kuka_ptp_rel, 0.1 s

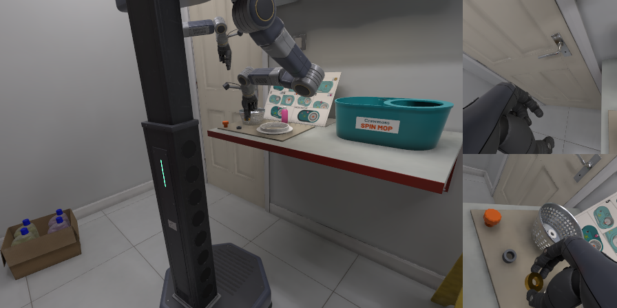R joints 21 45 -96 96 16 -66 53, 413 67 938, 0 0 -100, 85 53 0, 22, tips 15 25 124, 24 63 126, 6 62 125, -9 40 58, -21 40 53. L joints 53 97 -86 93 61 -82 74, 568 297 1183, 1 0 -100, -85 -52 0, 20, tips 15 -23 124, 15 -71 125, 6 -43 74, -10 -40 66, -21 -39 60. Torso joints 720. Base. Camera -598 -657 1203, 72 60 -35, 62 -78 -6

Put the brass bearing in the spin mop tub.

R: PTP_REL {A1 3.89, A2 0.99, A3 -0.24, A4 2.19, A5 1.22, A6 -0.89, A7 -0.65}
R: GRIP(7.6)
R: SET_little({little_x -0.2, little_y 0.4, little_z -0.9})
L: PTP_REL {A1 0.01, A2 0.06, A3 0.06, A4 -0.04, A5 0.07, A6 -0.03, A7 -0.06}
L: GRIP(20.0)
